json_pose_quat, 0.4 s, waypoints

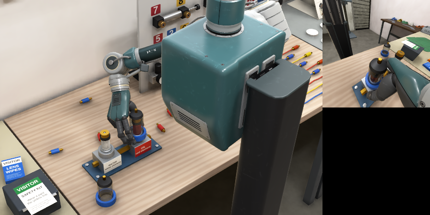R 410 -74 76, -41 -19 -89, -44 90 1, 73, tips 15 3 125, 24 91 126, 6 91 125, -10 41 61, -22 40 56. Base. Camera -480 708 1136, 55 -55 -63, -71 -71 1
{"arm": {"position": [0.410, -0.074, 0.076], "rotation": [0.229, 0.219, -0.947, 0.050], "gripper": 0.073, "thumb": [0.015, 0.003, 0.125], "index": [0.024, 0.091, 0.126], "middle": [0.006, 0.091, 0.125], "ring": [-0.010, 0.041, 0.061], "little": [-0.022, 0.040, 0.056]}, "base": [0.000, 0.000, 0.000]}

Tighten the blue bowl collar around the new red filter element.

{"arm": {"position": [0.407, -0.073, 0.078], "rotation": [0.183, 0.614, -0.754, 0.146], "gripper": 0.072, "index": [0.024, 0.090, 0.126], "ring": [-0.010, 0.040, 0.065], "little": [-0.021, 0.039, 0.059]}}
